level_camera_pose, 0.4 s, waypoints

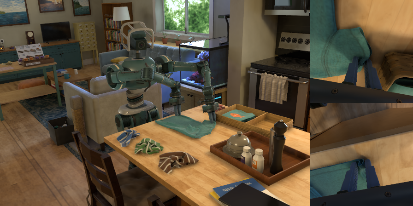R 129 828 2081, 6 98 -18, 82 6 57, 17. L 355 827 1916, 15 97 -20, 81 0 58, 15. Base. Camera 843, -2 33 94, 100 5 0
R532707770506598482582506557017 L589707729515597480581500558015 B500500500

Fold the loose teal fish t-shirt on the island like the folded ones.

R532708770507598483581505558008 L588707729516597481581498558007
